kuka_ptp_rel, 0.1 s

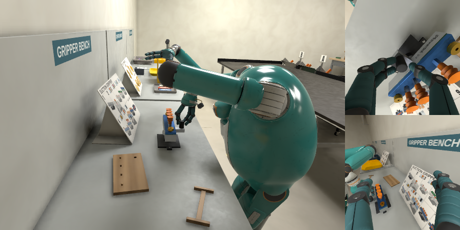R joints 53 59 9 79 -54 85 -140, 523 -285 378, 24 96 -13, 97 -24 3, 126, tips 0 -75 146, 12 74 147, -12 74 147. L joints 110 25 -82 114 -95 88 163, 341 -51 110, 24 7 -97, 61 77 21, 27, tips 0 22 146, 12 -22 147, -12 -22 146. Torso joints 469. Base. Camera 222 1000 536, 15 -93 -35, -98 -18 5

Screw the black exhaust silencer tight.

L: PTP_REL {A1 -0.03, A2 0.12, A3 0.01, A4 0.16, A5 -0.11, A6 -0.11, A7 -0.19}
L: GRIP(21.4)
L: SET_thumb({thumb_x 0.0, thumb_y -5.1, thumb_z 0.0})
L: SET_index({index_x 0.0, index_y 4.9, index_z -0.1})
L: SET_middle({middle_x 0.0, middle_y 3.7, middle_z 0.2})
